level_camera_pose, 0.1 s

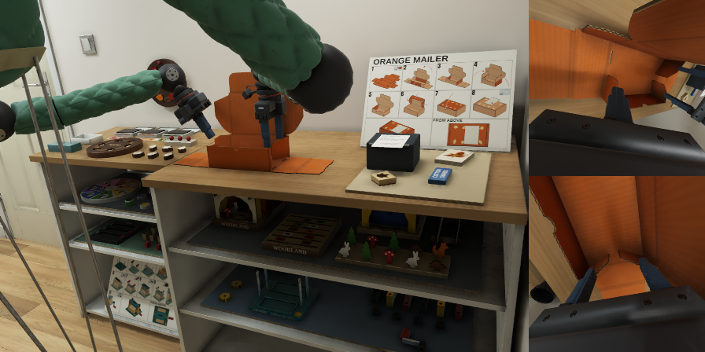R -3 321 1249, 1 100 2, 44 -3 90, 77. L -201 307 1326, 48 87 -14, 78 -49 -39, 0. Base. Camera 400, -3 33 94, 100 9 0
R499580562501600502544497590077 L450577582548587486578451461000 B500500500

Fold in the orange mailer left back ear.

R499583562501600502545498589077 L443579593559578480570438465000
